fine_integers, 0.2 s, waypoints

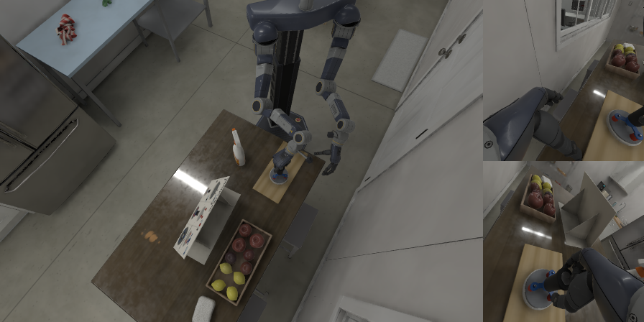R 638 -262 136, -1 0 -100, 32 -95 -1, 33, tips 15 14 124, 15 80 125, 6 44 69, -10 41 60, -22 40 55. L 664 -52 134, -6 -61 -79, -99 -8 14, 96, tips 15 12 123, 21 -106 124, 4 -106 125, -13 -107 122, -28 -104 102. Base. Camera 1100 -509 1425, -40 4 -92, 22 97 -6
63780,-26249,13630,-30962,-5114,176,3338,1508,1361,12384,1527,7956,12546,644,4441,6946,-992,4114,6030,-2180,3969,5467,66367,-5240,13353,19229,-16905,5111,9600,1505,1204,12307,2107,-10569,12422,399,-10622,12529,-1252,-10689,12155,-2812,-10439,10221,0,0,0

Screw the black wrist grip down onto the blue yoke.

63618,-26312,13754,-29118,-11500,151,3255,1508,1383,12485,1477,7927,12549,645,4373,7334,-990,4003,6484,-2085,3965,5816,66391,-5348,13293,19205,-16905,5074,9600,1501,1196,12309,2112,-10562,12425,399,-10616,12531,-1257,-10692,12153,-2816,-10435,10223,58,27,-4
